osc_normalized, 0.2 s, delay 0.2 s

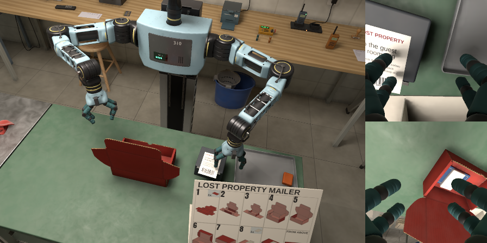R 462 -195 1020, 21 17 -96, -49 87 5, 60, tips 19 -38 120, 19 38 120, -19 37 120, -19 -38 120. L 471 349 921, 0 0 -100, -17 99 0, 89, tips 19 52 131, 19 -53 131, -19 -52 131, -19 52 132. Base. Camera 1163 267 1882, -66 -12 -74, -23 97 5

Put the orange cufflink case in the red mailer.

[0.000, 0.000, 0.000, 0.000, 0.000, 0.000, -0.08, 0.000, 0.000, 0.000, 0.000, 0.000, 0.000, 0.000, 0.000, 0.000, 0.000, 0.000, 0.000, -0.038, 0.292, -0.011, -0.007, -0.002, 0.335, -0.51, 0.000, 0.027, -0.006, 0.000, -0.027, -0.006, 0.000, -0.030, -0.006, 0.000, 0.027, -0.006, 0.000, 0.000, 0.000]
